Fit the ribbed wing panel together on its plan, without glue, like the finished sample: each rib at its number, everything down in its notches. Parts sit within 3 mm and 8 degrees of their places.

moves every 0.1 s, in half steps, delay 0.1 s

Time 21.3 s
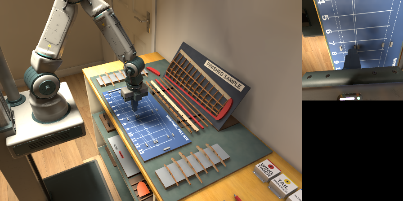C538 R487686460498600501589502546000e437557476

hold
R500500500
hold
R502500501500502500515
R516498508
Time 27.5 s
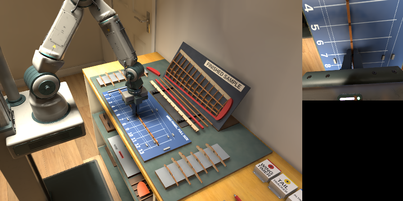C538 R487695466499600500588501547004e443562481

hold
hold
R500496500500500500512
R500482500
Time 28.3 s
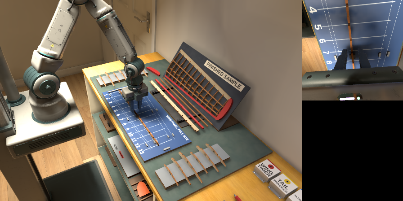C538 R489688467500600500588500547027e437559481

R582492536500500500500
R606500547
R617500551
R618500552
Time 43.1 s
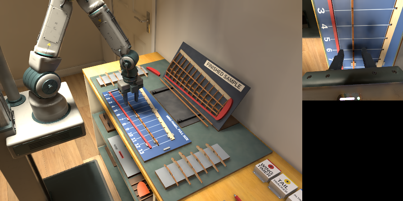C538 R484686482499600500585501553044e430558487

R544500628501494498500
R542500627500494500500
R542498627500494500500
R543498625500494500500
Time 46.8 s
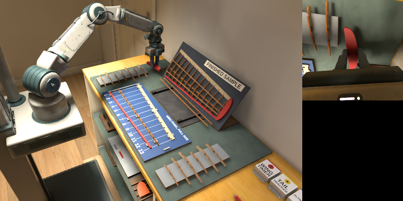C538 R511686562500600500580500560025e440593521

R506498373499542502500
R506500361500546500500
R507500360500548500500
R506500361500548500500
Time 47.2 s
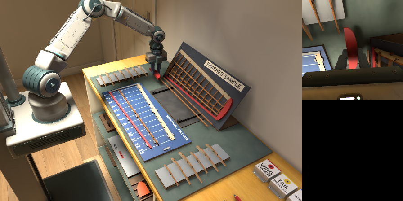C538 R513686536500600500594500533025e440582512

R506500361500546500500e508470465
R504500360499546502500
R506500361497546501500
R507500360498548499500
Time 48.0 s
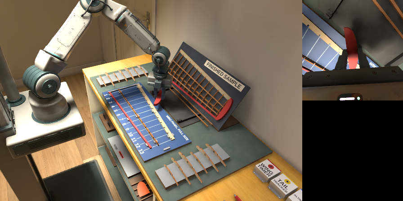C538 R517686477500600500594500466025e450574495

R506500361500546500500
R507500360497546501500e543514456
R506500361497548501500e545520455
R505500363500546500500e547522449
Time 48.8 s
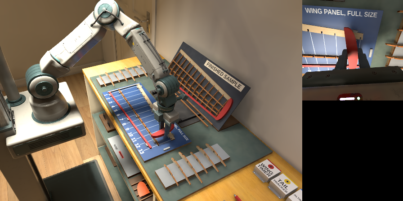C538 R520686422500600500554500416025e468581474

R502516463500512500500
R503520485
R500516496498502499500
hold
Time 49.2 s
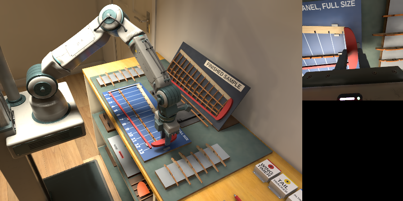C538 R521689415500600500547500412025e471584471

R499502502500500500500
R499500502
hold
hold
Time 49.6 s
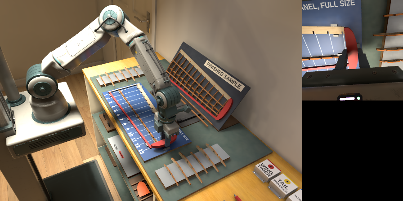C538 R521690415500600500547500412025e471584471

R500504500
R500510500
R500512500
R500512500
R500510500501500498500
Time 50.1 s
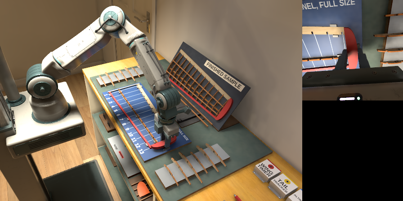C538 R521692415500600500547500412025e472586471

R500508500
R500506500
R499508502
R499512502
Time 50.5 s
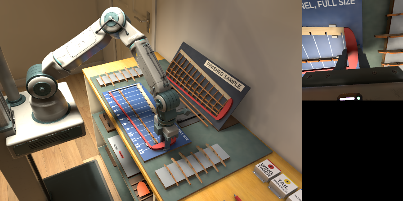C538 R520693415501600500547500412025e472586470

R500512500
hold
hold
R500500500
hold
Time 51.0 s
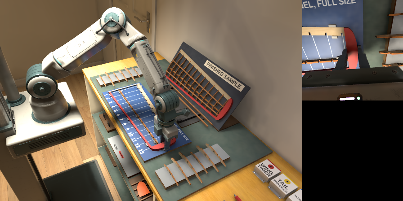C538 R520694415500600500547500412025e472586470

hold
hold
R500500500500500500510
R500500500500500500508
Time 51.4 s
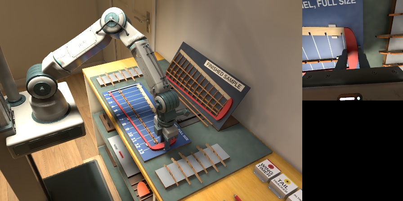C538 R520694415500600500547500412035e472586470

hold
hold
R500496500
R500484500
R501472498500498500500
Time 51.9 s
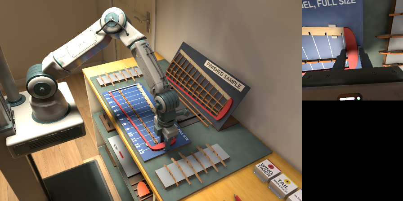C538 R520694415500600500547500412033e472585470

R500460496500492500500
R501462487500482500482
R500476474500466500500
R502492461499450502500
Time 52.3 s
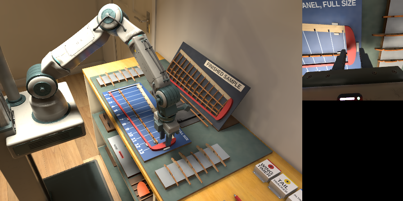C538 R521686413501600500555500417017e470582468

R504500453499436502500
R506500449500430500500
R503500447500428500500
R503500447500428500500
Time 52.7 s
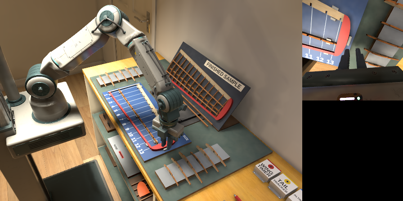C538 R522686404500600500587500450015e471581457

R505500448500426500500
R503500447500426500500
R503500447500428500500
R504500450500432500500
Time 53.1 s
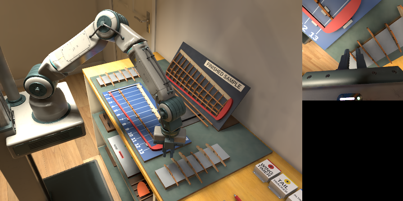C538 R523686392500600500600500502015e471581445

R503500454500438500500e502508461
R502500463500450500500
R504500476498466499500
R501502487498480499500
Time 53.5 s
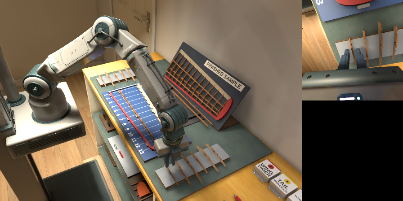C538 R523686384500600500591500541015e471582438

R500506496500490500500
R499508497
R500506500
hold
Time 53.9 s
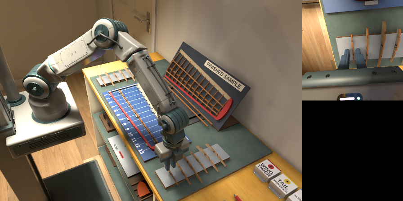C538 R524688382500600500588500547015e471583437

hold
hold
R499516502
R498530503
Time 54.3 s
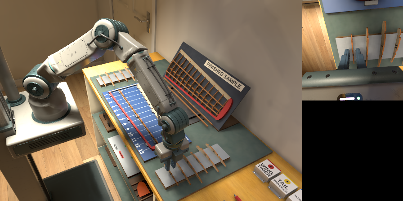C538 R524688383500600500588500547015e472583437

R498532503
R499520502498500499500
R500510500
R500504500500500500485
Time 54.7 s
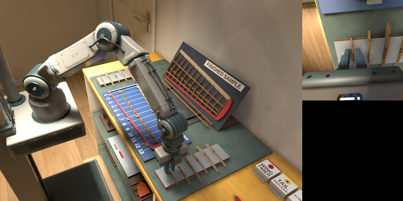C538 R523693383500600500588500547015e473585436

R500502500
hold
hold
R500498500
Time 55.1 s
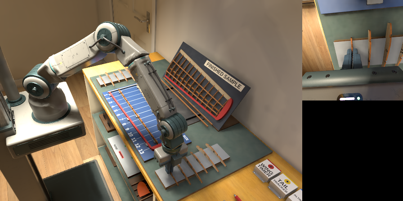C538 R523694383500600500588500547003e473585436

R500486500
R500470500
R498456506500492500500
R496450514500482500500
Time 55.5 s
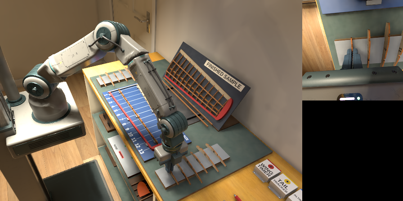C538 R523690383500600500588500547003e471583437

R493464529500466500500
R491484540502450501500
R489498550501436503500
R489500555501430503500
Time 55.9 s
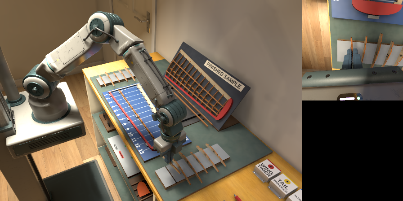C538 R522684390500600500571500571003e466576439

R486500558501428503500
R486500558501428503500
R488500556501428503500
R488500556501428503500
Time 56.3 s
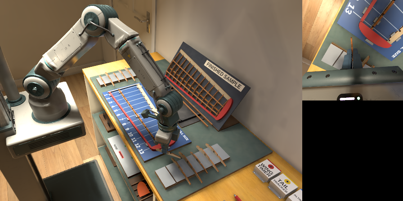C538 R519684402498600500525500597003e462571442

R488500556501430503500
R487500553501432503500
R490500546501440503500
R491506537499452502500
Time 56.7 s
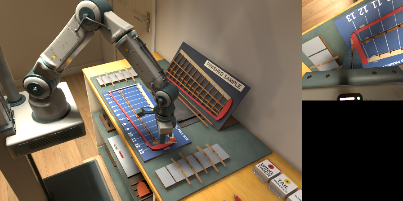C538 R516684413497600499475500597003e458567443

R494520525500468500500
R497530515500482500500
R498528506
R501518503500498500500
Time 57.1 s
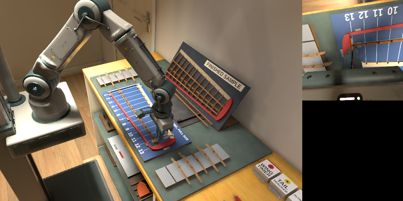C538 R515688418496600498455500589003e459568444

R500508500
hold
hold
R500500500
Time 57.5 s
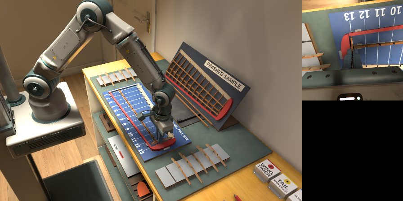C538 R515690418496600498455500589003e459569443

R500502500
R499506502
R500508504502500501500
R500510504
R500510500
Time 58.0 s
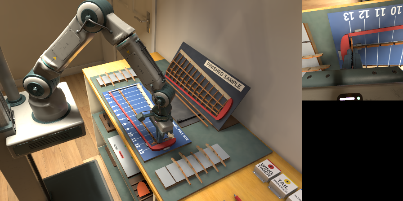C538 R515691418496600499455499589003e460569443

R498508499500498500500
R498504499500494500500
R496502500500492500500
R497502501499492502500
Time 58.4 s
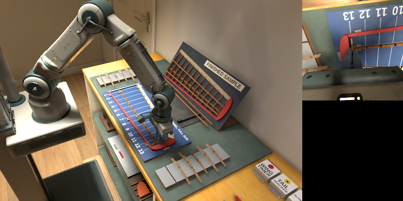C538 R514692418496600499453499588003e460570442

R499502502500498500500
R501504503500504500500
hold
hold
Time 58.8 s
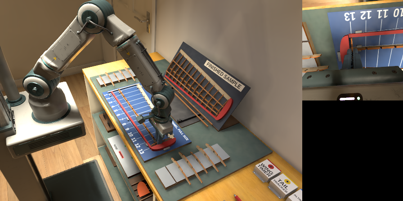C538 R514693418497600498453500588003e461570443

R500500500
hold
hold
hold
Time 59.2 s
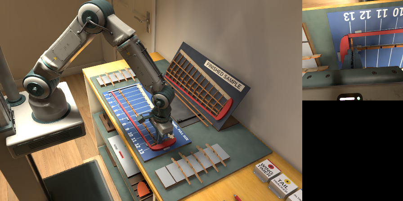C538 R514693418496600499453500588003e461570443

R500500500500500500512
hold
hold
hold
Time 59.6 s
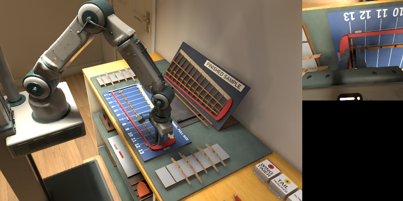C538 R514693418496600499453500588015e461570443

hold
R500494500
R499488502
R499484502
R500484500
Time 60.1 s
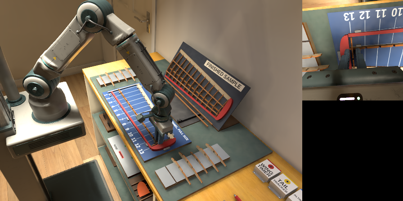C538 R514690418496600499453500588015e459569443

R500488500
hold
hold
hold
R504490493500508500500
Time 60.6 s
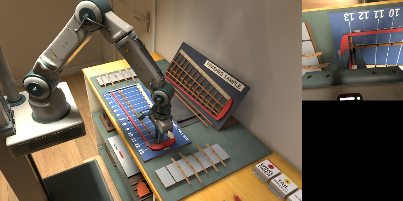C538 R514689418496600499453500588015e459568443

R509482487500520500500
R517484473501538498500
R522494462501554498500
R526500452501566498500
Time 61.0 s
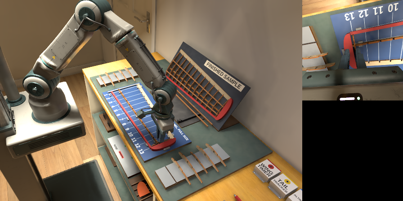C538 R517686415497600500471500596015e460569442

R528500449501572498500
R531500448499574497500
R532500447499574497500
R531500448499574497500
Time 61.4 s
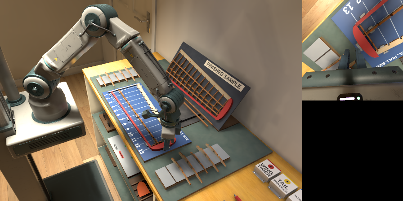C538 R523686404498600501523500597015e466575441

R529500447499576497500
R528500449498574499500
R530500450498570499500
R524500459498558499500
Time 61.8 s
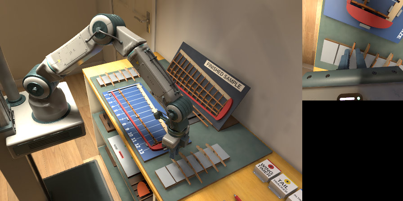C538 R530686393499600501570500572015e471583439

R519500467498546499500
R510504480498530499500
R506508490498516499500
R502512497
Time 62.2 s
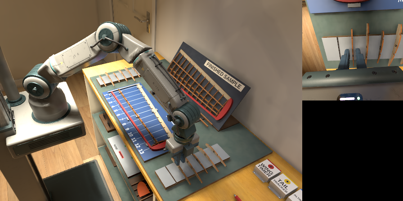C538 R533687387500600500588500548015e474587438

R501514498
hold
hold
hold
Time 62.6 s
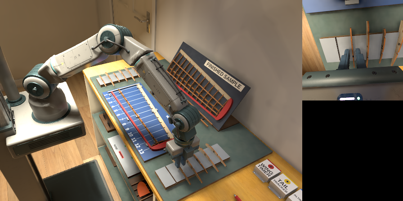C538 R533689387500600500588500547015e475588437

R504514491
R506526483
R505528484
R503516495
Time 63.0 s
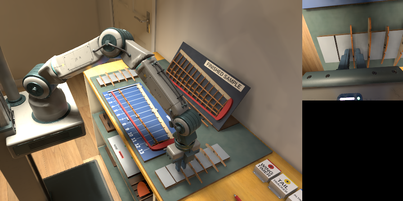C538 R535693384500600500588500547015e476591435

R500508500
R500504500500500500485
R500502500
hold
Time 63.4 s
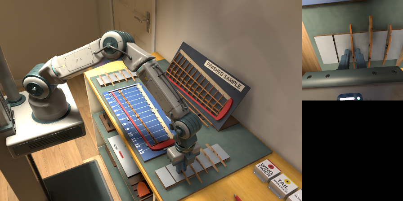C538 R535694384500600500588500547003e477592435

hold
R500498500
R500486500
R499472502
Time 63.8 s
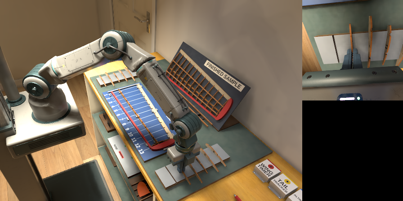C538 R535693384500600500588500547003e477591435

R494458513501494498500
R487452527500486500500
R475462553500472500500
R462482580500458500500e467446548
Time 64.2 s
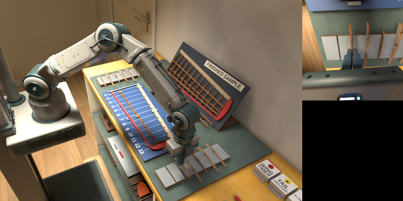C538 R532685390501600500583500556003e472583439

R454496604500446500500
R449500617499440502500
R446500620501438503500
R444500621501436503500
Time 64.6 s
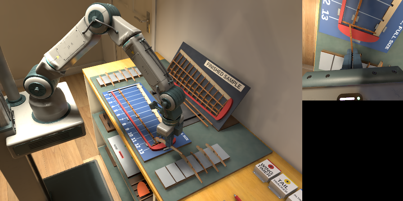C538 R521684413501600500553500585003e462571450

R445500622502436501500
R445500622500436500500
R446500620500436500500
R446500620502436501500
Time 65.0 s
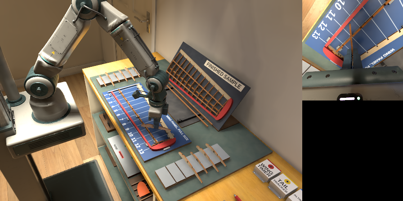C538 R509684438501600500508500600003e451562457

R448500618501438503500
R448500614499442502500
R456502598500450500500
R466506575502460501500
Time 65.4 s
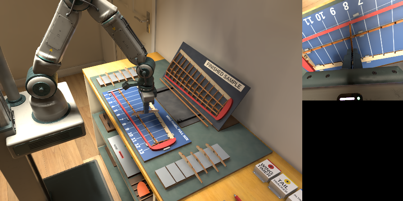C538 R498684461500600500466500594003e442557463

R479520548502474501500
R489530528502486501500
R495528511
R499518502
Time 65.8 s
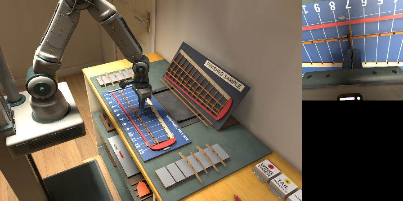C538 R494689469499600501454499589003e444558465

hold
R500502500
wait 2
R500502500
R498508499498500499500
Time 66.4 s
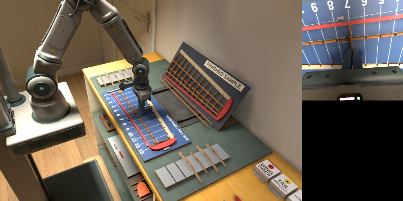C538 R494690468499600501455499589003e445559465

R498510499
R498510499
R498510499
R498508499
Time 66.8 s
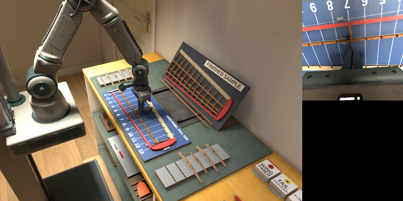C538 R494692468500600500455500589003e446560466

R497506501500498500500
R497506501500494500500
R496506502500492500500
R497510501
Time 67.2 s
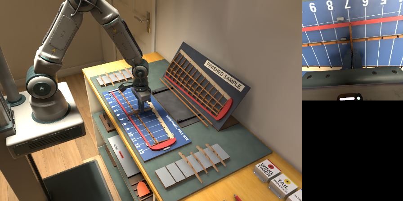C538 R494693468500600500453500588003e446560466

R498510499500502500500
R498510499
hold
hold
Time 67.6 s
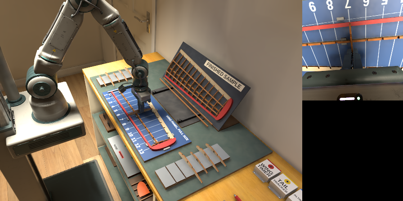C538 R494693468500600500453500588003e447560466

R498508499499500502500
R498504499498500506500
R497502498497500508500
R497502498497502505500
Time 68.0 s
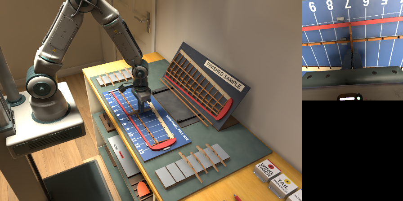C538 R494693468499600500453500588003e447560467

R498502499499504502500
R499502497499506502500
R499502497499506502500
R499504497499500502500
